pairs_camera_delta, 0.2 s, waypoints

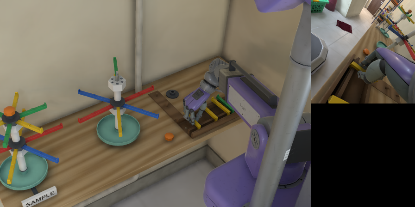R 153 66 1821, -3 75 66, -83 35 -43, 9, tips 15 36 122, 23 60 122, 6 59 123, -8 31 77, -18 32 70. Base. Camera 1297, 3 -75 -66

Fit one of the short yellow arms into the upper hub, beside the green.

position x=-2 y=-20 z=-18 rotation rx=-0.1 ry=+0.6 rz=+0.5 grip=-9 thumb thumb_x=+3 thumb_y=+21 thumb_z=-10 index index_x=-2 index_y=-10 index_z=-3 middle middle_x=-1 middle_y=-12 middle_z=-6 ring ring_x=+0 ring_y=-1 ring_z=-3 little little_x=+1 little_y=-1 little_z=-3 | base forward=+0 left=+0 turn_left=+0.0
